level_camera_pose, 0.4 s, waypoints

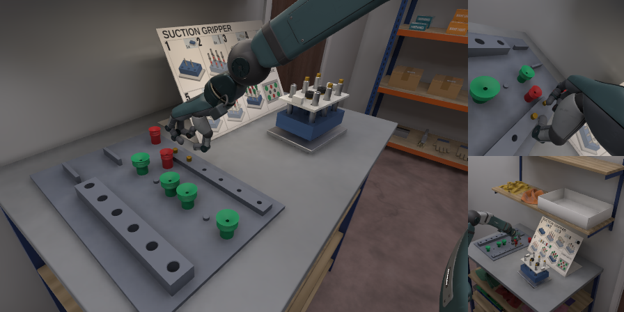R -86 313 516, -5 100 2, -89 -5 46, 14, tips 17 26 106, 18 67 107, 6 43 74. Base. Camera 365, 3 54 84, 100 -5 0
R479578379495600502411495546014t500500500i500500500m500500500 B500500500

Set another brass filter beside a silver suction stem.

R478586379495600503411495546005t500505500i500491500
